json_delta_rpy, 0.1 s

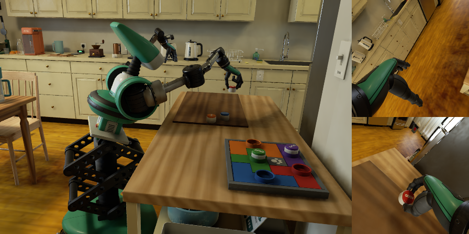R 731 1 959, 1 -1 -100, 95 -31 1, 36, tips 15 20 124, 24 72 125, 6 71 125, -10 42 56, -22 42 51. L 510 509 1058, 0 0 -100, -87 -49 0, 96, tips 15 12 123, 21 -106 124, 4 -106 125, -12 -107 122, -28 -104 102. Base. Camera -125 -1359 1284, 33 89 -32, 94 -34 2

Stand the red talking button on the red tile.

{"right": {"grip": 0.22}, "base": {"forward": -10.5, "left": -20.9, "turn_left": 0.0}}
